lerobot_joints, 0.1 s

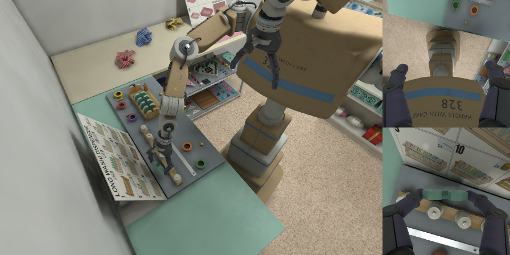R joints 85 11 -124 52 -43 0 -133, 583 -229 882, 37 1 -93, 3 -100 0, 66, tips 0 -43 146, 0 39 146. L joints 162 -19 -123 78 -21 75 -52, 279 -54 1279, 0 0 -100, 0 -100 0, 126, tips 0 75 146, 0 -74 147. Torso joints 590. Base. Camera 789 136 1675, -46 -40 -80, -66 75 0
{"right_j1.pos": 85.0, "right_j2.pos": 11.4, "right_j3.pos": -124.0, "right_j4.pos": 51.9, "right_j5.pos": -42.8, "right_j6.pos": 0.3, "right_j7.pos": -132.6, "right_grip.pos": 52, "right_thumb_x.pos": 0.0, "right_thumb_y.pos": -43.4, "right_thumb_z.pos": 145.9, "right_index_x.pos": 0.0, "right_index_y.pos": 39.2, "right_index_z.pos": 146.3, "left_j1.pos": 162.3, "left_j2.pos": -19.2, "left_j3.pos": -122.9, "left_j4.pos": 78.0, "left_j5.pos": -21.4, "left_j6.pos": 75.3, "left_j7.pos": -51.8, "left_grip.pos": 100, "left_thumb_x.pos": 0.0, "left_thumb_y.pos": 74.6, "left_thumb_z.pos": 146.0, "left_index_x.pos": 0.0, "left_index_y.pos": -74.1, "left_index_z.pos": 146.5, "t1.pos": 590.4, "forward.pos": 0.0, "left.pos": 0.0, "turn_left.pos": 0.0}

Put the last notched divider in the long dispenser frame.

{"right_j1.pos": 89.2, "right_j2.pos": 15.8, "right_j3.pos": -121.5, "right_j4.pos": 59.4, "right_j5.pos": -47.9, "right_j6.pos": -1.6, "right_j7.pos": -127.4, "right_grip.pos": 41, "right_thumb_x.pos": 0.0, "right_thumb_y.pos": -25.7, "right_thumb_z.pos": 143.8, "right_index_x.pos": 0.0, "right_index_y.pos": 14.1, "right_index_z.pos": 141.3, "left_j1.pos": 162.3, "left_j2.pos": -19.3, "left_j3.pos": -122.9, "left_j4.pos": 78.0, "left_j5.pos": -21.4, "left_j6.pos": 75.3, "left_j7.pos": -51.8, "left_grip.pos": 100, "left_thumb_x.pos": 0.0, "left_thumb_y.pos": 74.6, "left_thumb_z.pos": 146.0, "left_index_x.pos": 0.0, "left_index_y.pos": -74.1, "left_index_z.pos": 146.5, "t1.pos": 590.4, "forward.pos": 0.0, "left.pos": 0.1, "turn_left.pos": 0.0}
